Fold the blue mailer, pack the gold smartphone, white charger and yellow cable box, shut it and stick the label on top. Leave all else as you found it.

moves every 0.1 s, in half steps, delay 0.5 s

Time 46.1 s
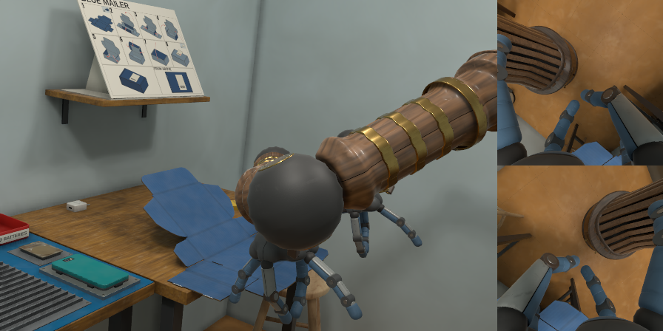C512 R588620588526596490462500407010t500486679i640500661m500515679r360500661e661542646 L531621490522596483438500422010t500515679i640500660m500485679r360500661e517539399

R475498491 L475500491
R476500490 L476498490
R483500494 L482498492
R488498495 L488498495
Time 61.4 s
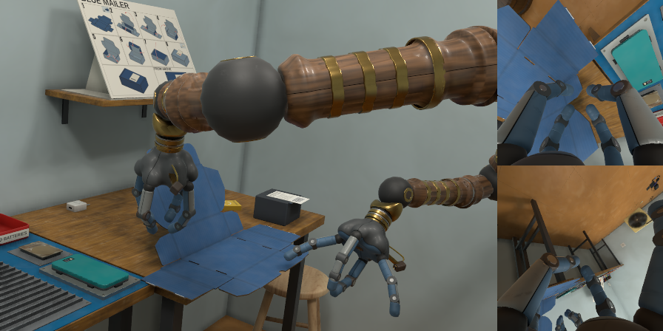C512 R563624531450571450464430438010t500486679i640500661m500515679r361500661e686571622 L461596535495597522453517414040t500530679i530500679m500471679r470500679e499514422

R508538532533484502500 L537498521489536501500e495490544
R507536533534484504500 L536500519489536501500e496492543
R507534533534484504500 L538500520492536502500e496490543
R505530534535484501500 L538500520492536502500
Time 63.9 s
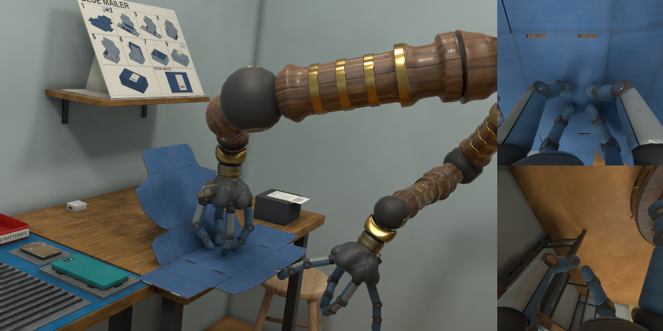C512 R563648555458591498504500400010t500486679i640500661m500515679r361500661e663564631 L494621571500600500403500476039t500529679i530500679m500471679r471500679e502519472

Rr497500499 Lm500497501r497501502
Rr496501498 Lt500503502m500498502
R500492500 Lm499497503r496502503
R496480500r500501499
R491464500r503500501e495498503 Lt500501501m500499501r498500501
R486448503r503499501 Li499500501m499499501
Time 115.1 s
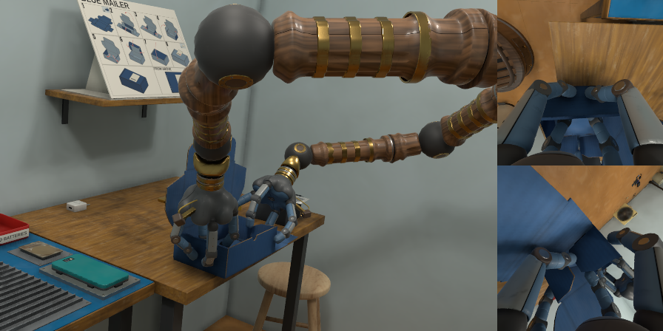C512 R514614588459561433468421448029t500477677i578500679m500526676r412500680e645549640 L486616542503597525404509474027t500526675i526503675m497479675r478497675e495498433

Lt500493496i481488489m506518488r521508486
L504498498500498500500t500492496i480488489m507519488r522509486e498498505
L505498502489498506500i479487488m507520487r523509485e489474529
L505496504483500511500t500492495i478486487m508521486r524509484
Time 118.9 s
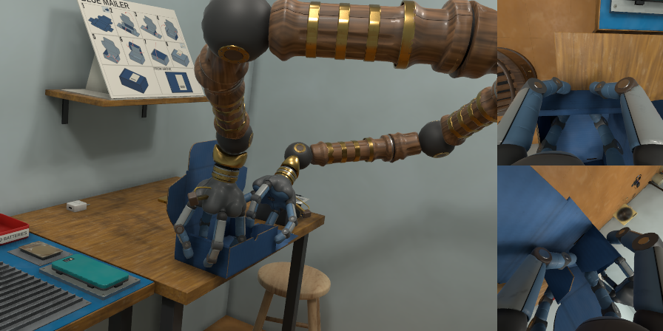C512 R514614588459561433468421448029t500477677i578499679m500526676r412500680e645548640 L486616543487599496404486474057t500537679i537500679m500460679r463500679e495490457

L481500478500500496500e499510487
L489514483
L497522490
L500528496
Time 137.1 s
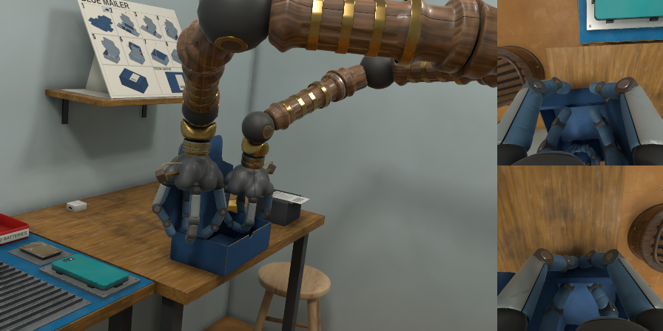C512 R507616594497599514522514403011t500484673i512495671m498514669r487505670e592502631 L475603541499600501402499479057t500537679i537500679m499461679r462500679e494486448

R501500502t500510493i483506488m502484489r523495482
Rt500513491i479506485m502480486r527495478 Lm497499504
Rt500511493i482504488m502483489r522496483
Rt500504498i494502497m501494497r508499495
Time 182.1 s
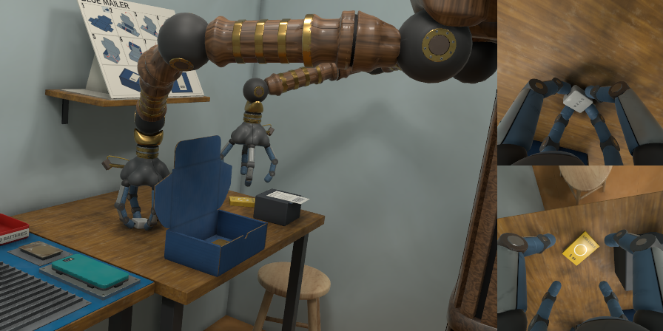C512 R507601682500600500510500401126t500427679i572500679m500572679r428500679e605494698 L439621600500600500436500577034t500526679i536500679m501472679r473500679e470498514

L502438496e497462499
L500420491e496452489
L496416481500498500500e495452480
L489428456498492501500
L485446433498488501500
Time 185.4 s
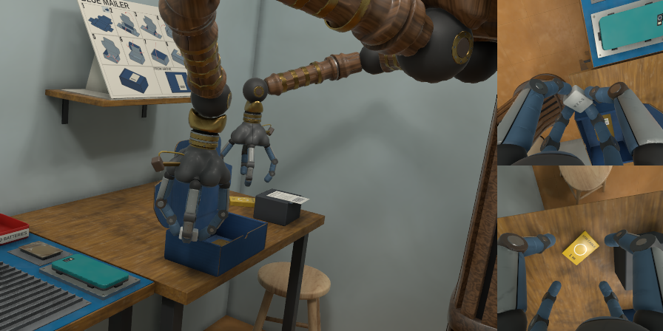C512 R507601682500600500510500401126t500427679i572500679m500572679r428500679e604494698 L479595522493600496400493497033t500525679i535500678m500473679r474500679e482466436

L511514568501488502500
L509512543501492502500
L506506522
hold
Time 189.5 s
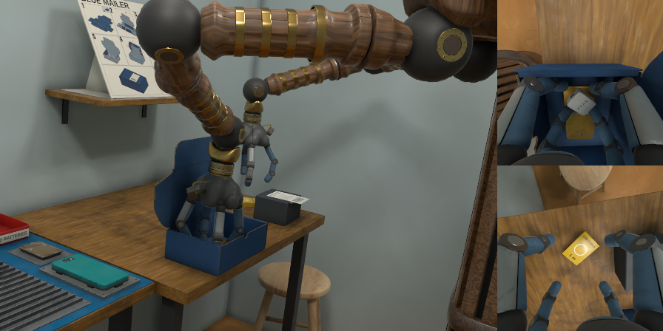C512 R507601682500600500511500401126t500427679i572500679m500572679r428500679e604494698 L486617557493600494404491473055t500537679i544500679m500463679r461500678e467494475

L501464497r504500500e499472503
L502450496r504500500
L509438495
L512440493
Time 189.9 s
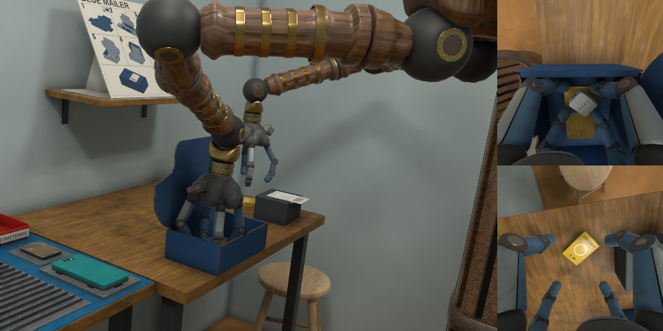C512 R507601682500600500511500401126t500427679i572500679m500572679r428500679e604494698 L486617557493600494404491473056t500538679i540500679m500462679r457500678e467494475

L514454492
L510474494
L505490497
hold
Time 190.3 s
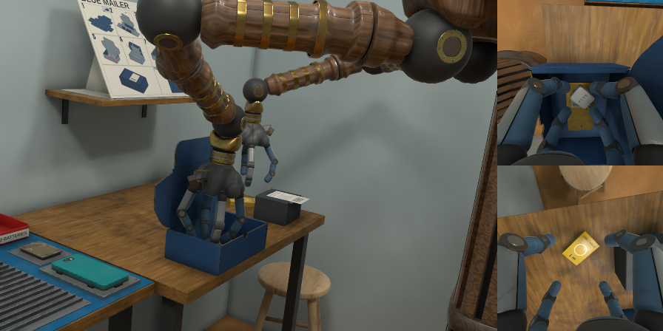C512 R507601682500600500511500401126t500427679i572500679m500572679r428500679e604494698 L486609557493600494404491473056t500538679i538500679m500462679r460500679e467488473

L501498497
hold
hold
R502514499t500503500i497500500m500497500r503500500e491508496 L499494482
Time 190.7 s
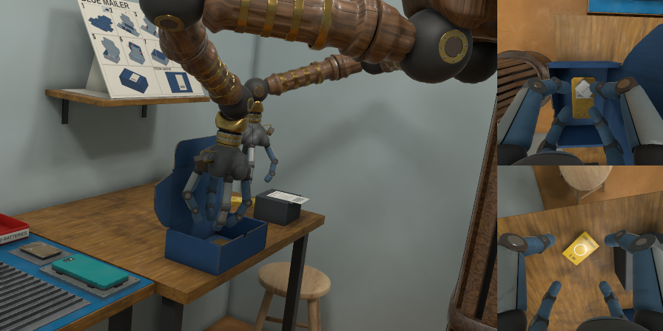C512 R507601682500600500510500401126t500427679i572500679m500572679r428500679e604494698 L489599556492600494404491473056t500538679i538500679m500462679r462500679e468481471

R502532499t500505500i495500500m500495500r505500500e483520494 L497490463
R501554497e483536491 L493484439502498499500e515476441
R500568496t500505500i495500500m500495500r505500500e482548489 L490480421502498496500e523470418
R502562496t500505500i495500500m500495500r505500500e484544488 L486480411502500496500e531468409
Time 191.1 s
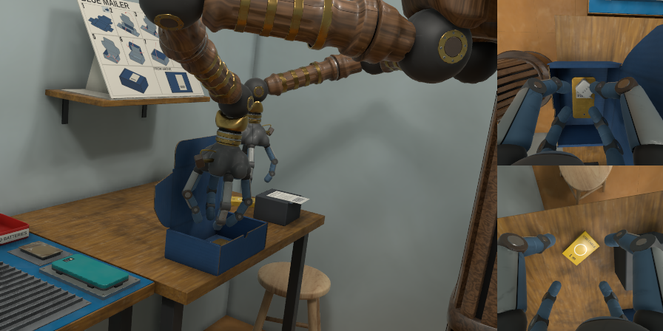C512 R507601682500600500511500401126t500427679i572500679m500572679r428500679e604494698 L489599556493600494404491473056t500538679i538500679m500462679r462500679e468481471

R502550496t500505500i495500500m500495500r505500500e488536491 L486486409502500496500
R503532501t500505500i495500500m500495500r505500500 L478482412502500496500
R502518499t500505500i495500500m500495500r505500500 L471480416
R502506499t500505500i495500500m500495500r505500500 L463480418501500497500
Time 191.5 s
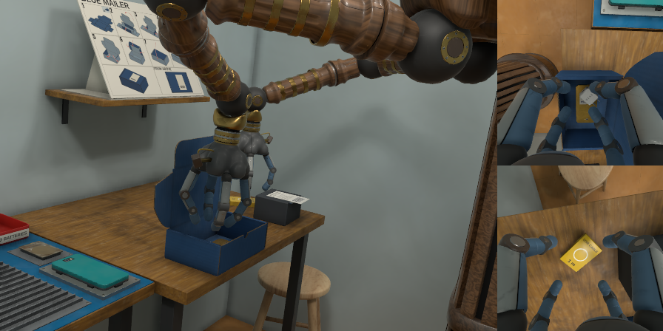C512 R507610682500600500510500401117t500432679i568500679m500568679r432500679e603498698 L487596546493600495404492472056t500538679i538500679m500462679r462500679e470478463

Rt500506500i494500500m500495500r505500500 L461480419502500496500e549468433
Rt500506500i494500500m500495500r506500500 L457480421
Rt500506500i494500500m500495500r506500500 L457480421502500499500
Rt500506500i494500500m500495500r506500500 L458480422501500497500
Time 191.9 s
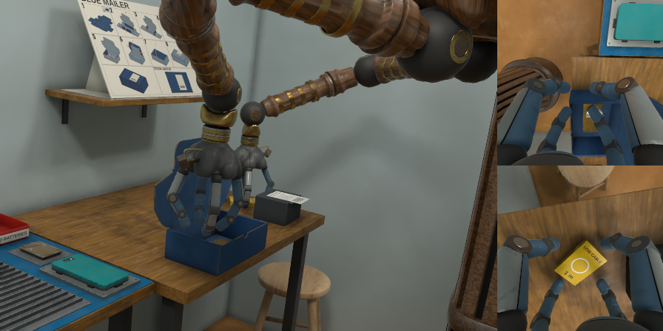C512 R507621682500600500510500401105t500438679i563500679m500563679r437500679e601505696 L483592526496600497404495473056t500538679i538500679m500462679r462500679e478470441

Rt500506500i494500500m500495500r506500500 L460480426501500497500e541482458
Rt500506500i499500500m500495500r501500500 L470484443502500499500e530486472
Rt500506500m500495500 L481490462502498499500e518494483
Rt500506500m500495500 L492494482
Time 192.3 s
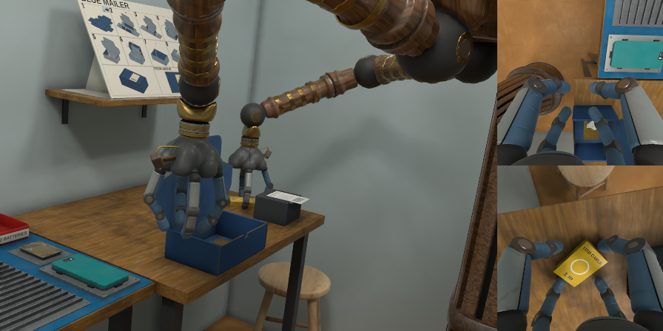C512 R507621682500600500510500401092t500445679i556500679m500557679r443500679e601506696 L474588509498600499404498473056t500538679i538500679m500462679r462500679e490463424

Rt500506500i499500499m500495500r501500499
Rt500506500m500495500
Rt500506500m500495500
Rt500506500m500495500
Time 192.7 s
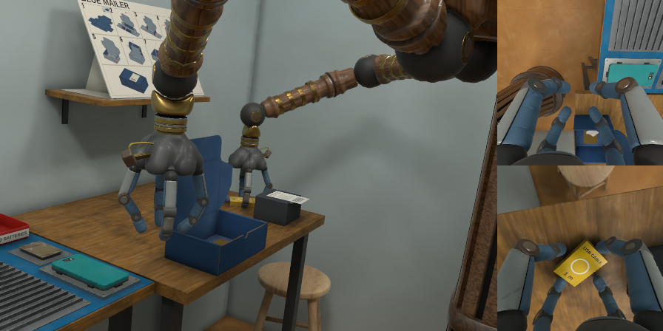C512 R507621682500600500510500401079t500453679i553500680m500551679r446500680e601505696 L466585494500600500404500473056t500538679i538500679m500462679r462500679e500458413

Rt500506500m500495500
Rt500500499m500495500
Rm500495500
Rm500498500
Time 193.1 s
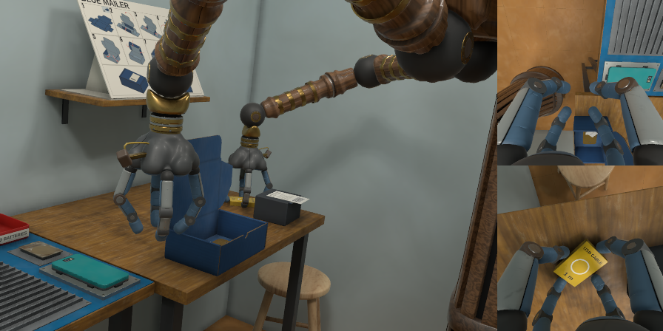C512 R507621682500600500510500401066t500460679i554500679m500545679r446500679e601505696 L465584493500600500404500472056t500538679i538500679m500462679r462500679e502458412

Rt500505499i495500499m500496498r505500499
Rt500509498i490500498m500492497r510500498
Rt500511497i487500497m500489495r513500497
Rt500509497m500489496
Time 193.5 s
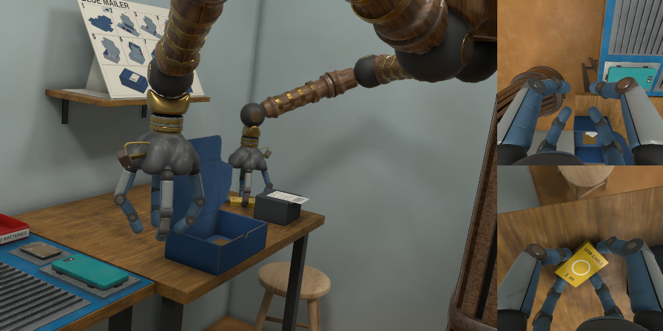C512 R507621681500600500511500401057t500464679i554500679m500540679r446500679e601505696 L465584493500600500404500472056t500538679i538500679m500462679r462500679e502458412

hold
Rm500489496
hold
hold
R504498502 L504498502
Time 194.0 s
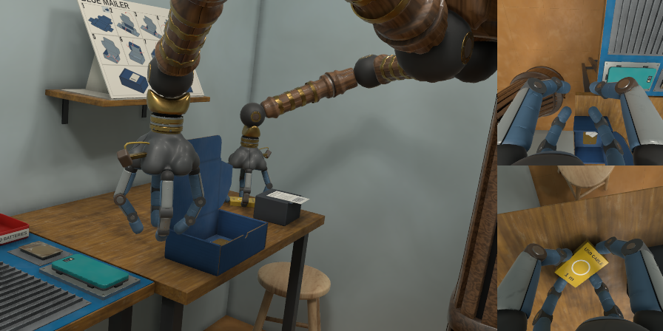C512 R507621682500600500510500401053t500466678i552500679m500538678r447500679e601505696 L465584493500600500404500472056t500538679i538500679m500462679r462500679e502458412

hold
L503498501
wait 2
R503492501
R503482501
R503458501
R502434499500502500500e506462506
R504420491500504500500e501452506
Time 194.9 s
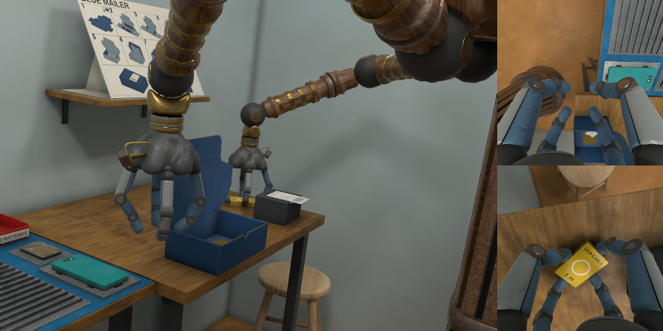C512 R507621682500600500510500401053t500466678i552500679m500538678r447500679e601505696 L465584493500600500404500472056t500538679i538500679m500462679r462500679e501458412

R507416480500506500500i488501497r512500497e508450507
R517430453499514498500e505458504
R524448429499524498500
R528470411498530501500
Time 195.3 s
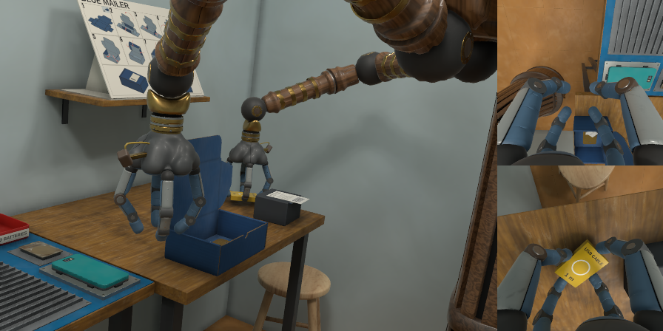C512 R507615682500600500510500401053t500466678i552500679m500538678r447500679e602503697 L465584493500600500404500472056t500538679i538500679m500462679r462500679e502458412

R531480404498534501500
R532492399497534499500e481496495
R531498397499534498500
R533500396499534498500
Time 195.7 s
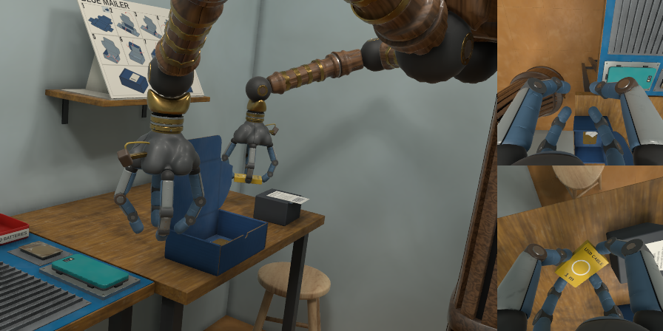C512 R510599674500600501502501400053t500466678i552501679m500538678r447500679e605491698 L465584493500600500404500472056t500538679i538500679m500462679r462500679e502458412

R533502396498534501500
R531500397498534501500e468516488
R531500397497536499500e458516482
R527498397497536499500r512501497e450520477
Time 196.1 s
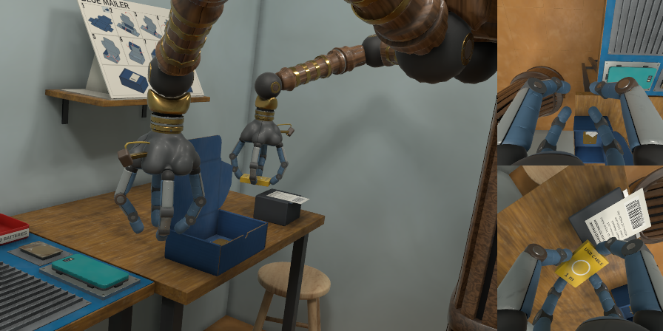C512 R516595653499600501476500403053t500466678i552501679m500538678r447500679e604488698 L465584493500600500404500472056t500538679i538500679m500462679r462500679e502458412

R519498395498534501500
R505500396500534500500
R492500397499534498500
R472498401497534499500e419530447
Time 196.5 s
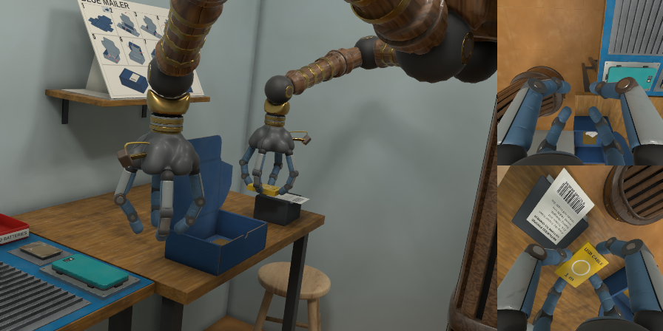C512 R523595630499600501451500413053t500466678i552501679m500538678r447500679e598491696 L465584493500600500404500472056t500538679i538500679m500462679r462500679e501458412

R455498408498534501500m501490497e417524439
R441500416498536501500e418524432
R432502421499536503500
R429506428499534503500m500489496
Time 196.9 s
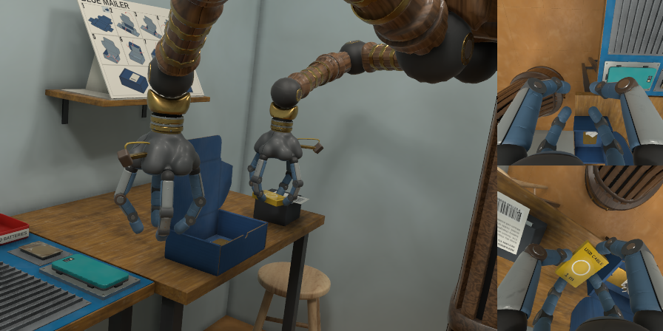C512 R525595607499600501430500429053t500466678i552501679m500539678r447501679e586496690 L465584493500600500404500472056t500538679i538500679m500462679r462500679e502458412

R432512433498530501500
R446514450499524503500e454518443
R466512469499516503500
R486506487499508503500
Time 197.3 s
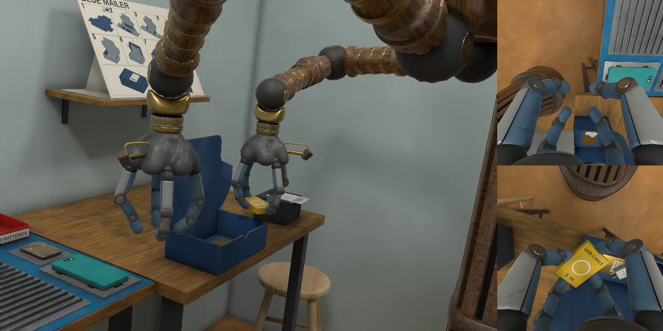C512 R513595587499600501413500451053t500467678i552501679m500539679r448501679e567502676 L465584493500600500404500472056t500538679i538500679m500462679r462500679e501458412

hold
R503498501
hold
R501500502
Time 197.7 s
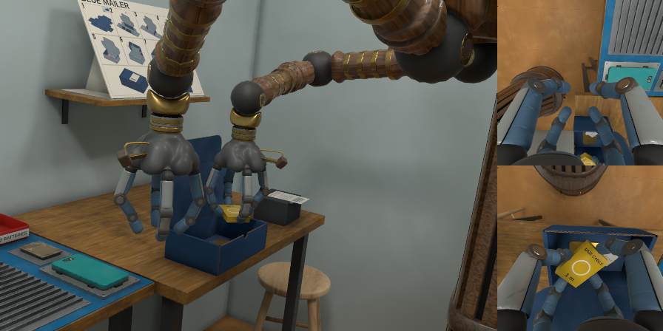C512 R500598573499600501405500470053t500467678i552501679m500539679r448501679e554507662 L465584493500600500404500472056t500538679i538500679m500462679r462500679e501458412

R498514505
R494528510
R495544512
R494552510e503528494
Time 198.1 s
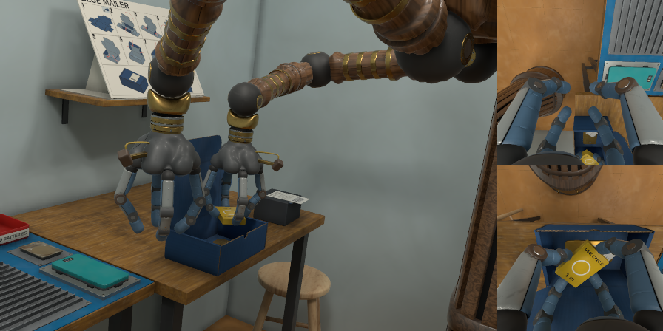C512 R498599572499600501404499472053t500467678i552501679m500539679r448501679e552508660 L465584493500600500404500472056t500538679i538500679m500462679r462500679e501458412

R498552505e499524489
R501546502
R503534501
R504524502
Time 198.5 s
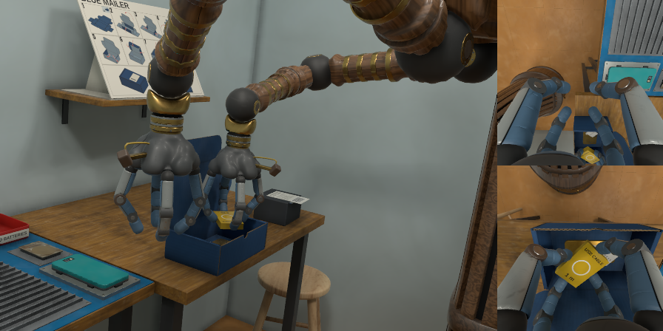C512 R497603574499600501404499472053t500467678i552501679m500539679r448501679e553510659 L465584493500600500404500472056t500538679i538500679m500462679r462500679e501458412

R503516501
R503508501
hold
hold
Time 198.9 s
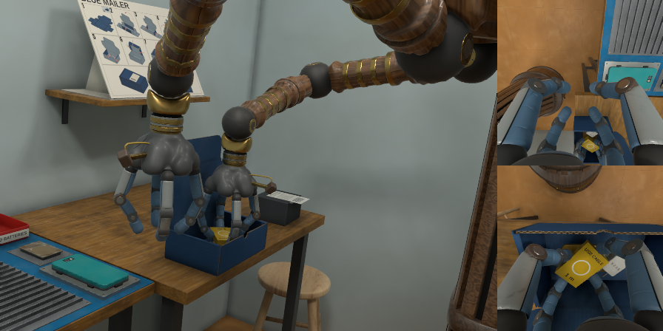C512 R496615575499600501404499472053t500467678i552501679m500539679r448501679e553516658 L465584493500600500404500472056t500538679i538500679m500462679r462500679e501458412

Rt500506498i491501498m500491497r509500498
Rt500502499i497500499m500497499r503500499
Rt500499500i501500500m500501500r499500500
Rt500498500i501500500m500501500r499500500
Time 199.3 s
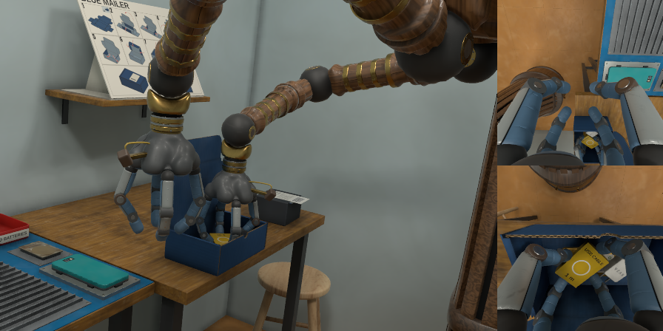C512 R497618575499600501404499472053t500467678i552501679m500539679r448501679e554519657 L465584493500600500404500472056t500538679i538500679m500462679r462500679e501458412

Rt500498500i502500500m500502500r498500500
Rt500498500i502500500m500502500r498500500
Rt500493500i506500500m500507500r495500500
Rt500482500i510499500m500513500r490499500
Rt500478500i515499500m500517500r485499500
Ri510499500r489499500
Rr495499500
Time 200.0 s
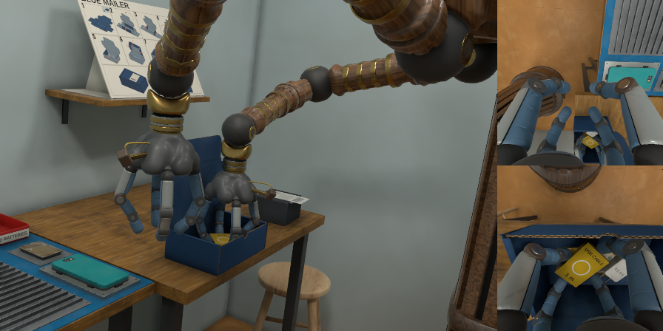C512 R496618575499600501404499472057t500465678i554501679m500541679r446501679e554519658 L465584493500600500404500472056t500538679i538500679m500462679r462500679e501458412

hold
hold
Ri502499500r501500500
hold
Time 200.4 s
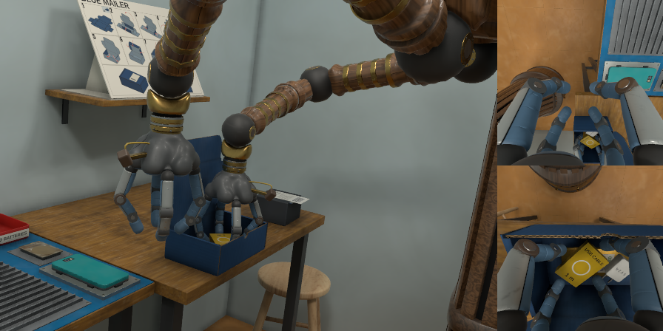C512 R497618575499600501404499472085t500448679i563501679m500553679r436501679e554519658 L465584493500600500404500472056t500538679i538500679m500462679r462500679e501458412

hold
Ri502499500
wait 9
Ri502499500
hold
Ri502499499
hold
hold
Rr499500500
hold
Ri502499500
hold
hold
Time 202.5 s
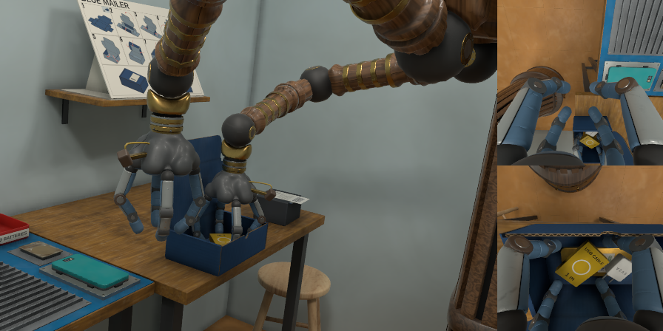C512 R496618575499600501404499472100t500440679i569500678m500560679r433500679e554519657 L465584493500600500404500472056t500538679i538500679m500462679r462500679e501458412

Ri502500501
Ri501500501
hold
Rr499501499
hold
hold
Ri499500500
Rr499500501
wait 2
Ri499500499
Ri497500500
Ri496500500r501500500
Ri496500500
Ri496500500
Ri495500500
R503496501
R503486501i497500500
R503476501r501500500
R502466499r502500500e493478499
R503456498r504500500
R508442498r505500500
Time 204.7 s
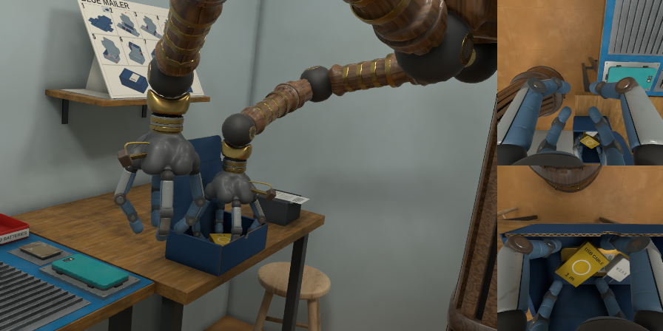C512 R497618575499600501404499472100t500440679i562500679m500560679r432500679e554519658 L465584493500600500404500472056t500538679i538500679m500462679r462500679e501458412

R512436498r505500500
R515446494r505500500
R515462494e496480500
R507480496e493484495
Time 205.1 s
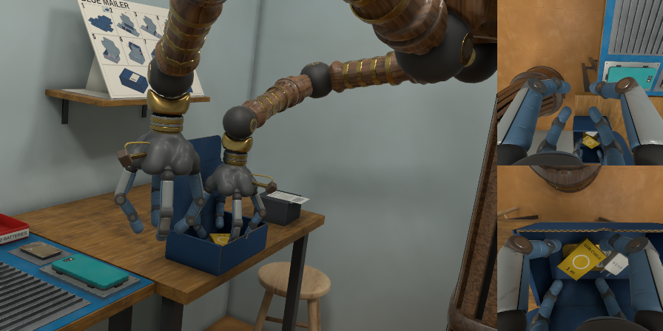C512 R496612574498600501404499472100t500440679i560500679m500560679r433500679e553516658 L465584493500600500404500472056t500538679i538500679m500462679r462500679e501458412

Re495494496
R503500501
hold
Rt500502501i497500500m500496500r504500500
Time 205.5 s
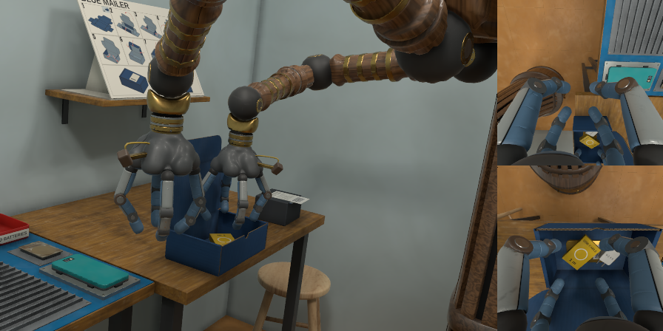C512 R499600573498600501404498472100t500440679i560500679m500560679r439500679e553510660 L465584493500600500404500472056t500538679i538500679m500462679r462500679e501458412

R507500496503494501500t500508501i491500500m500491500r509500500
R511502491505486502500t500512500i488500500m500487500r513500500
R517506486508478502500t500513500i488500500m500487500r513500500
R521506484511470503500t500513500i488500500m500487500r513500500
R524508482514466504500t500504499i494500499m500494498r507500498
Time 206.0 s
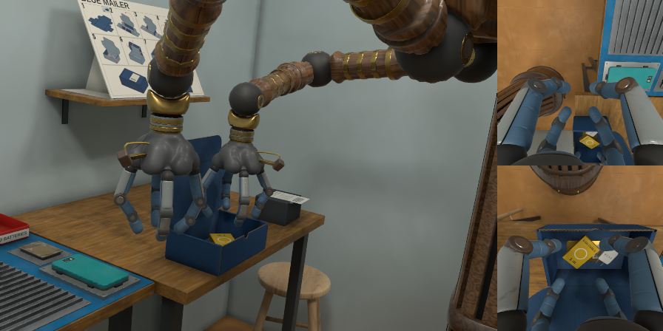C512 R499599573499600501404499472100t500440679i560500679m500560679r440500679e553508660 L465584493500600500404500472056t500538679i538500679m500462679r462500679e501458412

R523508480514466504500t500515494i478500492m500478491r522500491
R523508480514466504500t500502500i496500500m500498500r502500500e476482470
R526508481513466502500t500507498i491500497m500491497r509500497
R524508482511466503500t500513495i483500493m500483493r517500493
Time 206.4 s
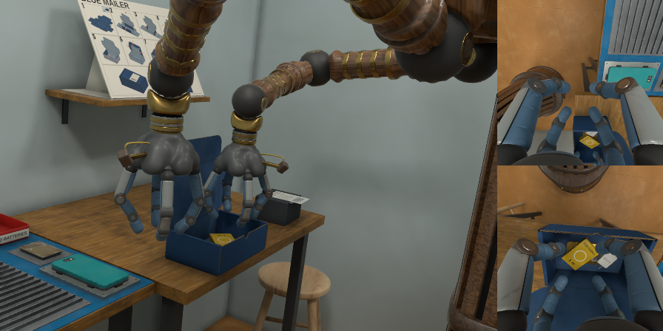C512 R501600571497600504407499463077t500452679i550500679m500549679r452500679e551507658 L465584493500600500404500472056t500538679i538500679m500462679r462500679e501458412

R524508482512466505500t500497501i505500502m500505502r495500502
R523508480514466504500r489500505
R526508481513466502500e477486460
R526508481513466502500
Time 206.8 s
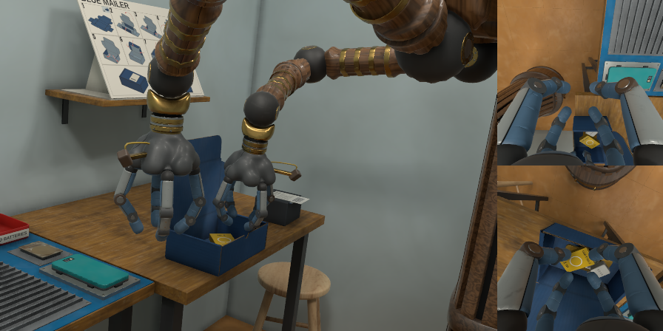C512 R505602567492599513420502440047t500465676i533500675m500532675r468500675e546504652 L465584493500600500404500472056t500538679i538500679m500462679r462500679e501458412

R524508482514466504500t500499501
R526512481513466502500m504505502
R525514479511466503500
R526516481511466503500m506507503e484494463
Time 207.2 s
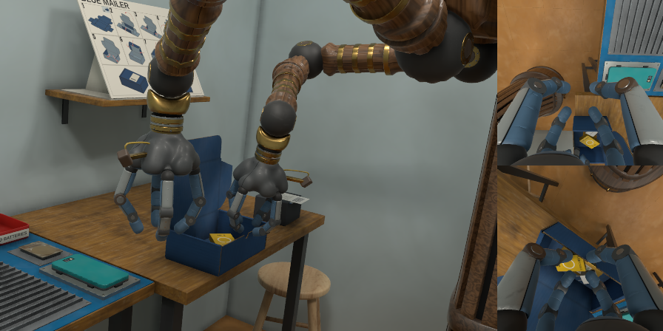C512 R510604563486597520439507421049t500464677i534500677m500533676r467500677e542502646 L465584493500600500404500472056t500538679i538500679m500462679r462500679e501458412

R524518482511464503500e484492459
R524516482511464503500m506506502
R525510483513464502500m505504501
R525506483514466504500m504502501
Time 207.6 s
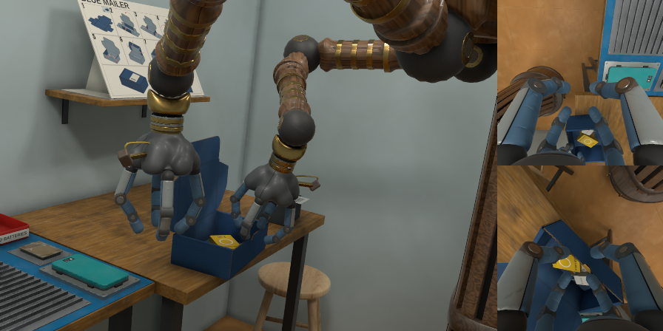C512 R514605559478594525461514409056t500460679i540500679m495536677r461500679e538498638 L465584493500600500404500472056t500538679i538500679m500462679r462500679e501458413

R525508483512466505500m500499500
R523510484511468503500m497497499e489494460
R516512488511470503500i499500500e490492462
R497518499508478502500i498500500m498497499
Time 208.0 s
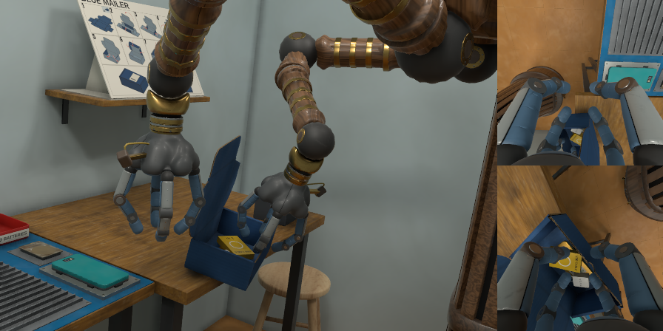C512 R519608555469591526485522404062t500460679i540500679m500542680r461500679e534497629 L465584493500600500404500472056t500538679i538500679m500462679r462500679e501458413

R480524509504488500500
R465522520
R456514525i496498499
R455506526499502503500i495498499e505492520
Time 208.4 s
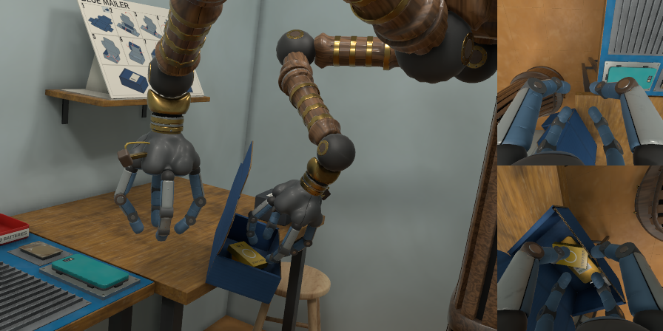C512 R524610551460588525510531406062t500460679i541500679m502542680r461500679e531496621 L465584493500600500404500472056t500538679i538500679m500462679r462500679e501458413

R455500526499504503500e504484519
R456498525i495499499
R451500528i494499498
R456504527501504502500i492499498m497503502r497499501
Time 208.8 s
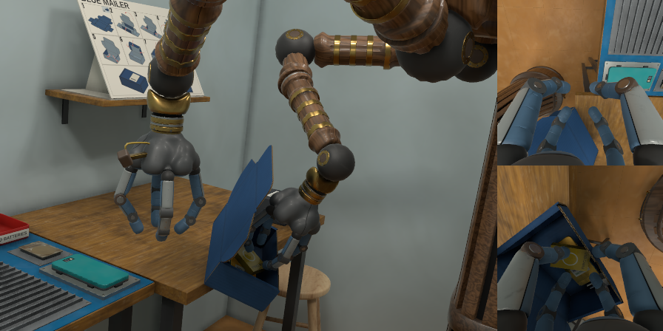C512 R520615553457587524520536409060t500460679i542501680m500540679r461500679e531496619 L465584493500600500404500472056t500538679i538500679m500462679r462500679e501458413

R464502522i490499497m496505504r497498501
R489482509i488500497m496508506r499499500
R517458493i490501497m500513507e496472489 Le500502500
R526448485m501511505e496468484
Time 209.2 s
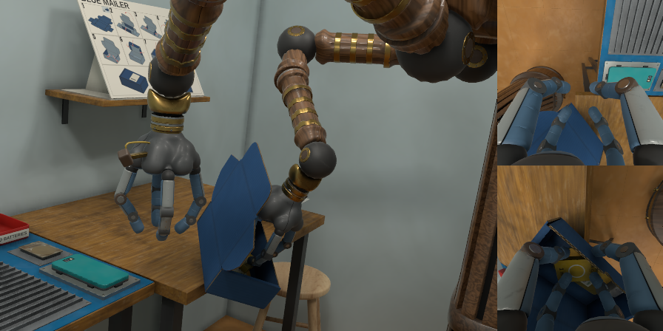C512 R511615557457587524519535408058t500460679i544500680m502538677r462501678e532493624 L465584493500600500404500472056t500538679i538500679m500462679r462500679e501458413

R524452486m501502500e498474492
R517472493i502501500m502498498r500501500e499486494
Ri505501502m501496498
Ri506501502
